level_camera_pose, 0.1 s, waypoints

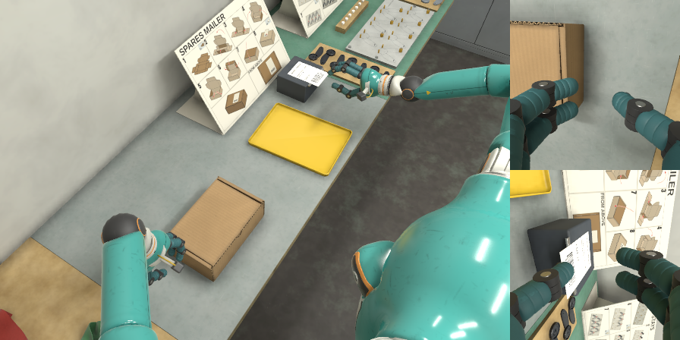R 240 943 1079, -82 27 51, -23 -96 15, 36, tips 0 -27 146, 12 26 147, -12 26 147. L -196 927 457, 16 96 23, -54 28 -79, 29, tips 0 24 146, 12 -22 147, -12 -22 146. Base. Camera 1881, 0 79 61, 100 1 0
R560736520418527551477404515036t500500500i500500500m500500500 L451732364516596523446528421029t500500500i500500500m500500500 B500500500

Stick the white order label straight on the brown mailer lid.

R559736521418527550478404515036 L451731364516596524447529420029 B501500500
